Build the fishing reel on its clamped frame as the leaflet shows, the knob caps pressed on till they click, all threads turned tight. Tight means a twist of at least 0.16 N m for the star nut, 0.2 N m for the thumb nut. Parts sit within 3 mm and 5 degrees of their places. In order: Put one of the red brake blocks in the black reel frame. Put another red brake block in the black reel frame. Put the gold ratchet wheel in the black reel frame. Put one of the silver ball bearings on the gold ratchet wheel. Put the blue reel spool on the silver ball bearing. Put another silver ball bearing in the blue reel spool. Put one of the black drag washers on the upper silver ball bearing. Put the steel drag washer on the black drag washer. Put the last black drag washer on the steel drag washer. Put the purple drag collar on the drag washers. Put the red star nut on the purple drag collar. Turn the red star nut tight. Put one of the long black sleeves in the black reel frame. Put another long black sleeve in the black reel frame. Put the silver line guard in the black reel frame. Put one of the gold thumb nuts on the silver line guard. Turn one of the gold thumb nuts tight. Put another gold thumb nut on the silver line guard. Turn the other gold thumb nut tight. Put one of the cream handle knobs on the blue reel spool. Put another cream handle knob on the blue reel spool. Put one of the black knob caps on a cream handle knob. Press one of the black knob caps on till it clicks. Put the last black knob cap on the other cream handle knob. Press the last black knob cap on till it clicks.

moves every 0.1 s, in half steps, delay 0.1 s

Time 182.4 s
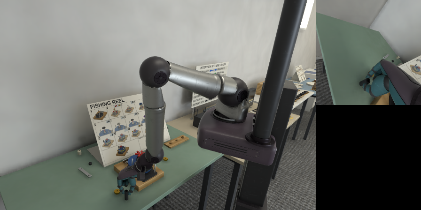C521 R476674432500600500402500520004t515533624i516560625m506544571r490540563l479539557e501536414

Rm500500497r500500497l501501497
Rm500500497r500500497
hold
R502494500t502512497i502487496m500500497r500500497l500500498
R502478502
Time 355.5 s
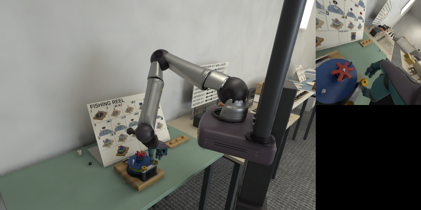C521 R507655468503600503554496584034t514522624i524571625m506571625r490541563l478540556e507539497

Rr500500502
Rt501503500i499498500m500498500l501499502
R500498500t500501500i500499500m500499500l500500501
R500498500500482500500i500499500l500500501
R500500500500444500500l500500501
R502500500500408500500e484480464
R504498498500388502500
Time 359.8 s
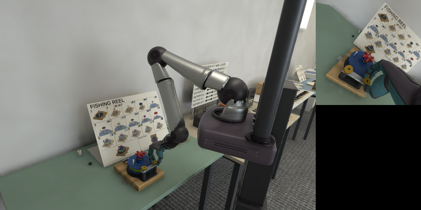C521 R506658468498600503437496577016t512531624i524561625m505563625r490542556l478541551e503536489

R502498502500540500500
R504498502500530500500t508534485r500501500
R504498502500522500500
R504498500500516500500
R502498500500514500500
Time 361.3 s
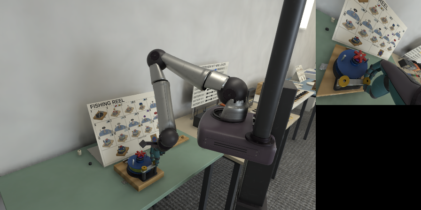C521 R506658468500600504474496597016t513531624i525561625m505563625r490543556l478541551e503538490

hold
hold
hold
hold
R504498502500508500500
R504498502500516500500
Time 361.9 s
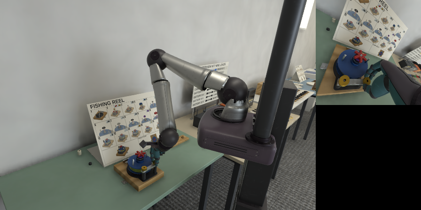C521 R506658468500600504472496596016t514531624i523562625m505563625r490543556l478541551e503538490

R504498502500524500500
R504498500500526500500
R504498500500526500500t508533485i497482493
R504498500500524500500
R504498502500524500500
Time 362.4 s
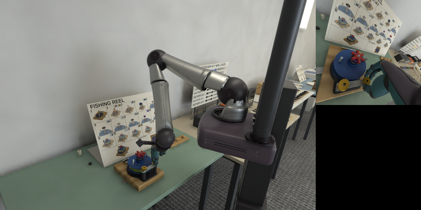C521 R506658468500600504487496599016t514531624i523562625m505563625r490543556l478541551e503539491

R504498502500524500500
R504498502500526500500
R504498500500526500500
R504498500500526500500e506510516
R504498500500524500500
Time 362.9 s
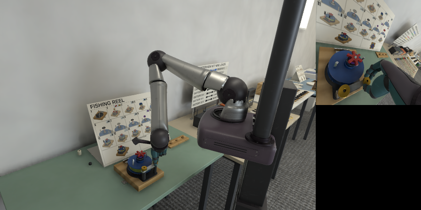C521 R506658468501600504507495600016t513531624i523562625m505563625r490543556l478541551e504540493

R504498500500518500500
R504498500500514500500
R504498500500510500500
R506498500500510500500
R506498500500510500500
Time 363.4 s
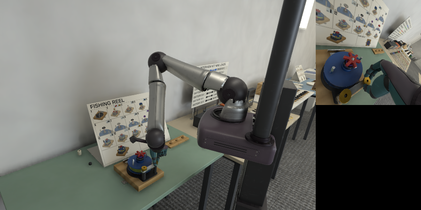C521 R506658468502600505518495598016t513532624i524562625m505563625r490543556l478541551e505542494

R504498500500510500500
Rt511533486m500482491
hold
hold
Rt506518494i498491497m500490496
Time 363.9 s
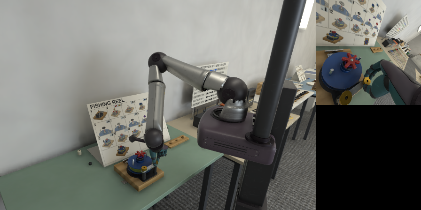C521 R506658468502600505523495597017t513531624i524562625m506563625r490543556l478541551e505542494

R504498500t500501500i500501500m499500500
R504492500t500498500i500502500m499502500
R504486500t500496500i500504500m499504500
R504480500t501492500i500507500m500508500r500499502l500499501
R502480500t502493500i500507500m501505500r500497503l501497503
R502486502t502497500i500503500r500498506l501498505
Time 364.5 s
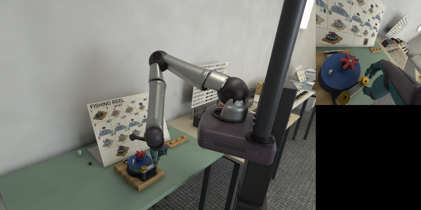C521 R507656468502600504523495597031t513524624i524569625m505570626r490542557l478541551e505540495

Rr500499504
Rt501501500l500500502
Rr500500502l500500502
hold
R504496502t500499500i500501500r500500502
R512482510498504502500r500500502l501500502
R526468522498508502500r500500502
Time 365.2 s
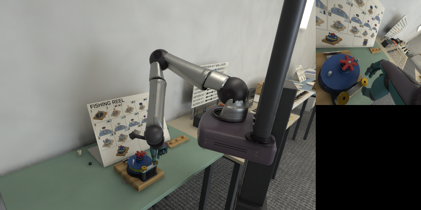C521 R507654468502600504523495597034t515523624i524571625m506571626r490540564l479539557e506538495

R547470547498512502500r500500502
R569482567500514500500l500500501
R585500583500518500500e559482567
R593510589498520500500
R593516591498522500500
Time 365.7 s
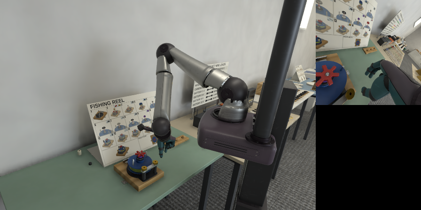C521 R517650478501600504532496595034t514522624i524571625m506571626r490540566l479539559e515532504

R593518591500522500500
R593518589500520500500e575494559
R593520589500520502500e581494559
R595520589498520502500e587492555
R593520589500522500500e587492549
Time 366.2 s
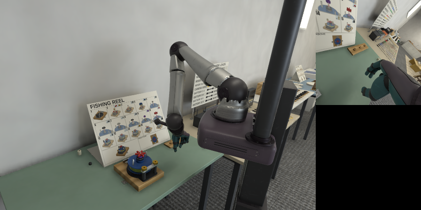C521 R540655500501600502548498588034t514522624i524571625m506571626r490540566l479539560e535530520

R593520589500522500500e588488541
R593520589500520500500e588488535
R593520589500520502500e586488529
R593518589500520502500e586488525
R593520589500520500500e582492521
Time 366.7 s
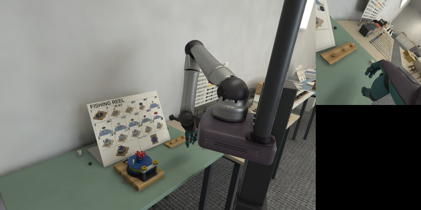C521 R560660520500600501561499579034t514522624i524571625m506571626r490540566l479539560e555527528

R593522587500520500500
R589524585500520500500
R583524581500520502500
R573526571500518502500
R561530557500514500500
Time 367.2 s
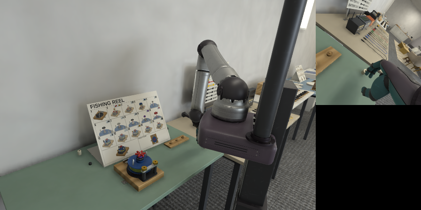C521 R580665539500600500573500569034t514522624i524571625m506571626r490540566l479539560e570528531

R542532538500510500500e528530512
R526532522500508500500
R510522508
hold
R500502498
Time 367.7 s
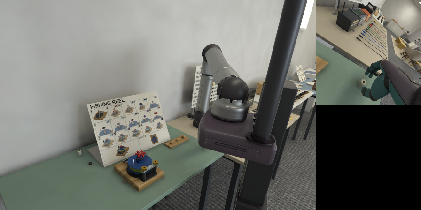C521 R587672546499600500577501563034t514522624i524571625m506571626r490540566l479539560e573533533

hold
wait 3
R498498496
hold
hold
hold
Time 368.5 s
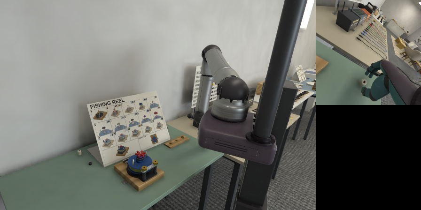C521 R587672546499600500577501563034t514522624i524571625m506571626r490540566l479539560e573533533

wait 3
R502514498
R504528496
R504536496
R502530498
R500518498
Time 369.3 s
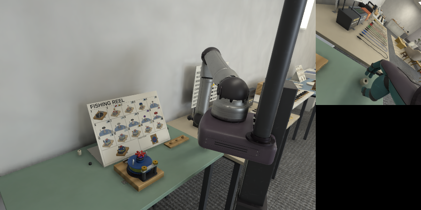C521 R587676546499600500577501563034t514522624i524571625m506571626r490540566l479539560e573537534

R500508498
hold
hold
Rt501505500i500495500m500494500
hold
Rt500505500i500495500m500494500
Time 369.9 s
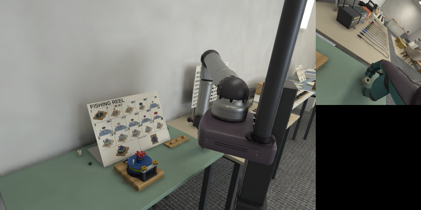C521 R587678546499600500577501563032t515523624i524570625m506569626r490540566l479539560e573540535

Rt500504500i500495500m500494500
Rt500504500i500495500m500494500
Rt500504500i500494500m500494500
Rt500504500i500494500m500494499
Rt500499500i500494500m500499499
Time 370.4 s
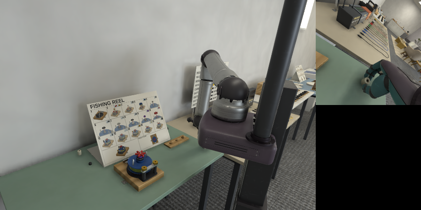C521 R587678546499600500577501563016t515530625i524561626m506559626r490540566l479539560e573540535

Rt500504499i499498499m500498499
Rt501510497i499498498m500496498r500500498l500501498
Rt501511497r500500497l501500497
Ri499497499r500500497l501500497
Rt500508498i499496499r500500497l501500497
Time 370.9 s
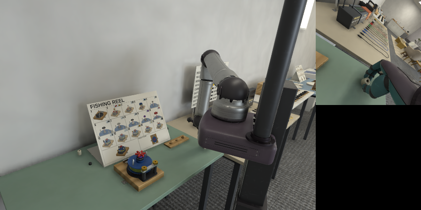C521 R587678546499600500577501563014t515531624i524560625m506559626r490540564l479539558e573540535

R500496498500498498500m500495498r500500497
R496480494500494498500r500500497l500500498
R486464488500490500500t500509498r500500497l500500498
R466452476502482500500l500500498
R444450459500474500500r500501498l500501498e476458486
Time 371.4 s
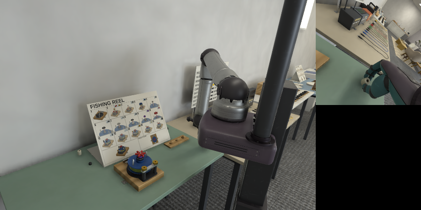C521 R586675545500600500575500567014t515531624i524560625m506559626r491540559l479539554e572535534

R425452447500466500500i499495499r499501498
R413454439500462500500l500501499
R407458433500460500500t501511497i499495498m500494498r500501499l500501499
R403462431500460500500t501512497
R403464431500460502500r500501499l500501499e438482477
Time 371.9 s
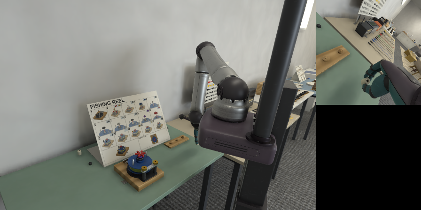C521 R568664533500600500554500584014t515531624i524560625m507558626r490541557l478541552e560528530

R403466433500460502500m499494497r499501499e438484475
R405466433500460500500r499501499e436484471
R405466433500460500500
R405464431500460500500
R403464431500460502500
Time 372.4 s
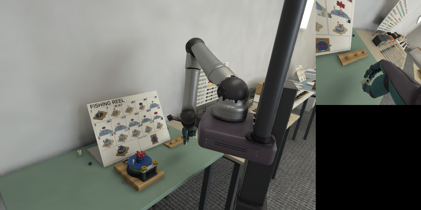C521 R546657519500600500526500597013t515531624i524560625m506558626r490542556l478542551e545524523

R403464433500460502500
R405466433500460500500e445474453
R405466433500460500500
R405466433500460500500
R405466433500460502500
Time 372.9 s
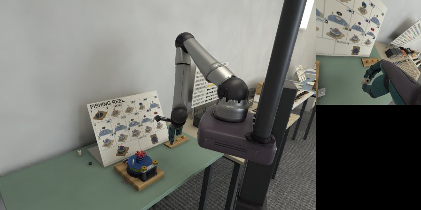C521 R524649504500600500495500600013t515531624i524560625m506558625r490542556l478542551e532518512

R405468433500460502500
R407470435500460500500e471474452
R413476439498462500500
R423482445498468500500
R435492453500472502500
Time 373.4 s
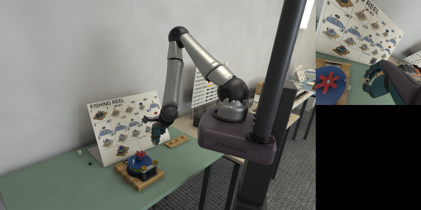C521 R503643490500600500466500594013t515531624i524560625m506558625r490542556l478542551e525512501

R454506467500480502500
R472518480500488500500
R490518492500494500500
hold
Rt499511497r500501500
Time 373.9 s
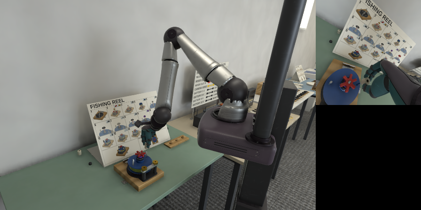C521 R494645484500600500455500589013t515531624i524560625m506558625r490542556l478542551e520515498

hold
hold
hold
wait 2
R504500502
hold
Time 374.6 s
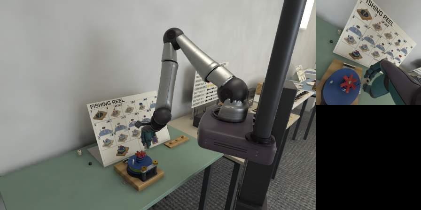C521 R494645485500600500455499589013t515531624i524560625m506559626r490543556l478542551e520515499

hold
hold
R502498500
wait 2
R502500500498500496500t501512497
R500502500496500490500
R498506500496500490500
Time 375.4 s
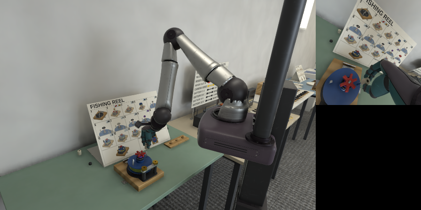C521 R495645485502600499455502589013t515531624i524560625m506559626r490543556l478542551e520514499

R498508500
R500512500
R502512500
R504512500
R502512500
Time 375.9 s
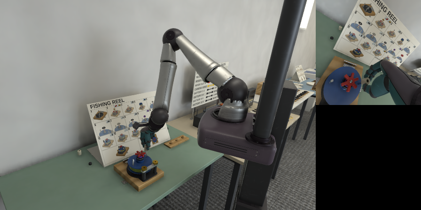C521 R494648485505600498455504589013t515531624i524560625m506559626r490543556l478542551e519516498

R502512500
R502514500
R502514500
R502514500
R502512500
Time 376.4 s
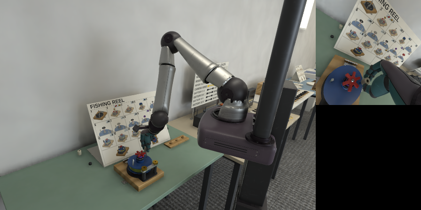C521 R494651485505600498455504589013t515531624i524560625m506559626r490543556l478542551e517520499

R502512500
R502512500
R502514500
R502514500
R502512500e496516508
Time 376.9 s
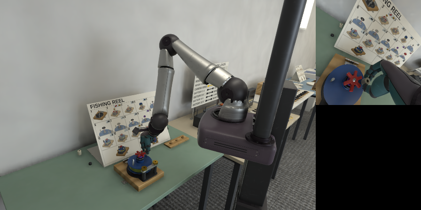C521 R494654485505600498455504589013t515531624i524560625m506559626r490543556l478542551e516522499

R502512500
R502512500
R502514500
R502514500
R502510500
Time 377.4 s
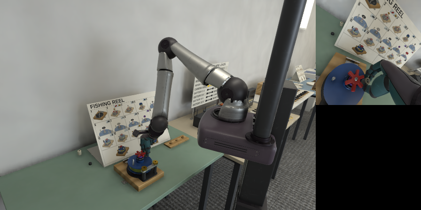C521 R494657485505600498455504589013t515531624i523560625m506559626r490543556l478542551e515526501

R502506500
hold
hold
hold
R508498494
R512498492
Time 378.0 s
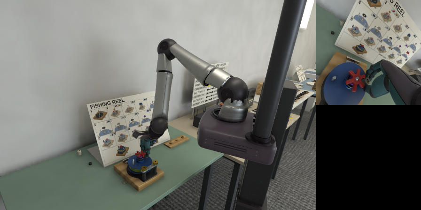C521 R494658485505600499455504589013t515531624i523560625m506559626r490543556l478542551e514527501

hold
R506500494
R504500498
hold
hold
